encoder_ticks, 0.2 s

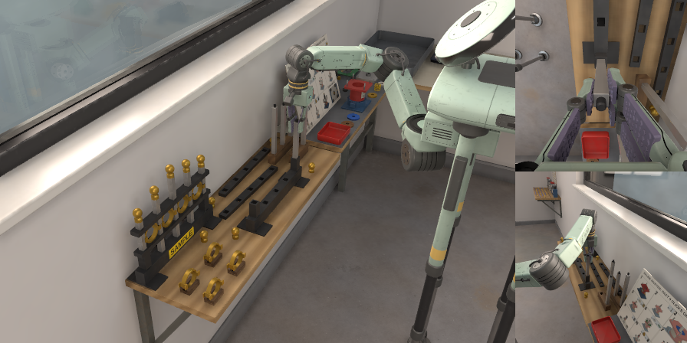R joints 57 116 -70 106 -60 100 -34, 648 22 221, 0 -1 -100, 100 0 0, 15. Torso joints 583. Base. Camera 5 1522 1096, 39 -74 -55, -88 -47 0
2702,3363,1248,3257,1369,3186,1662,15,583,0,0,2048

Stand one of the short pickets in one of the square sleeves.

2706,3344,1229,3286,1348,3162,1672,0,583,0,0,2048
